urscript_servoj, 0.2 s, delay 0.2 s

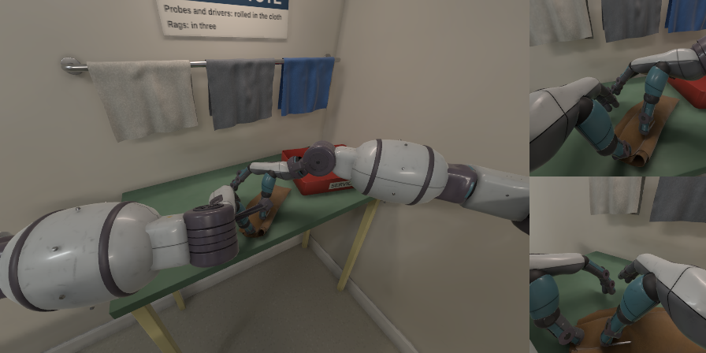R joints 108 61 -77 112 92 -34 23, 732 -113 46, -8 53 -84, 86 46 21, 119, tips 21 -13 152, 30 128 154, 5 130 155. L joints 114 32 -90 129 20 -87 119, 685 -85 35, 33 -40 -85, -93 -26 -24, 85, tips 21 -6 153, 30 -110 154, 6 -111 154. Torso joints 268. Base. Head -17 33. Camera 266 -26 437, 80 -25 -54, -29 -96 0
servoj([1.8859, 1.0708, -1.3367, 1.9601, 1.6055, -0.5990, 0.4019]) # right
rq_move(0) # right
set_thumb([0.021, -0.013, 0.152]) # right
set_index([0.030, 0.128, 0.154]) # right
set_middle([0.005, 0.130, 0.155]) # right
servoj([1.9877, 0.5590, -1.5661, 2.2452, 0.3486, -1.5151, 2.0827]) # left
rq_move(74) # left
set_thumb([0.021, -0.006, 0.153]) # left
set_index([0.030, -0.110, 0.154]) # left
set_middle([0.006, -0.111, 0.154]) # left
set_torso([0.268])
set_base([0.000, 0.000, 0.0000])
set_head([-0.2970, 0.5757])

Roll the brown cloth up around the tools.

servoj([1.8784, 1.0577, -1.3217, 1.9383, 1.6806, -0.6239, 0.3057]) # right
set_thumb([0.020, -0.012, 0.152]) # right
set_index([0.030, 0.130, 0.154]) # right
set_middle([0.006, 0.131, 0.154]) # right
servoj([1.9837, 0.5583, -1.5721, 2.2423, 0.3384, -1.5118, 2.0813]) # left
rq_move(66) # left
set_thumb([0.019, -0.002, 0.153]) # left
set_index([0.030, -0.111, 0.154]) # left
set_base([0.000, 0.000, 0.0001])
